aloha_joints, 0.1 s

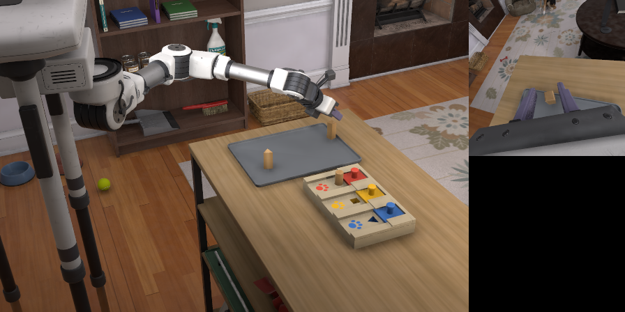R joints -60 87 96 92 139 68 -77, 908 221 91, 62 39 -68, 54 -84 0, 42. Torso joints 625. Base. Camera 374 -1357 966, 12 84 -53, 99 -16 -4
[-1.050, 1.523, 1.680, 1.607, 2.420, 1.179, -1.338, 0.38, 0.625, 0.000, 0.000, 0.000]

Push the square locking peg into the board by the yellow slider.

[-1.045, 1.514, 1.686, 1.601, 2.432, 1.181, -1.350, 0.38, 0.625, 0.000, 0.000, 0.000]
